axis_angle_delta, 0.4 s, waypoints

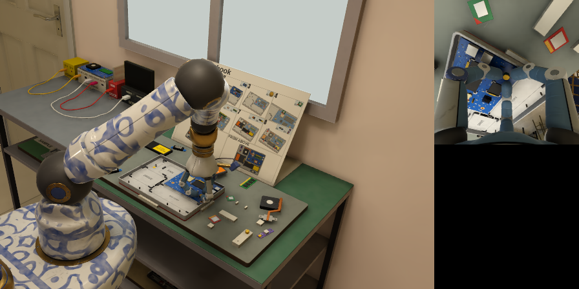R 460 -46 33, 0 -3 -100, -100 -3 0, 17, tips 0 -16 133, 14 8 132, -14 9 133. Base. Camera -360 -677 812, 70 50 -50, 61 -79 7

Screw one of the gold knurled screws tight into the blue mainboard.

position: 0.0 0.0 0.0; rotation: 0.16 0.26 0.95 0.4; gripper: 0.7; thumb: 0.0 0.5 0.0; index: -0.4 -0.2 0.0; middle: 0.5 -0.3 -0.1
base: 0.0 0.0 0.0
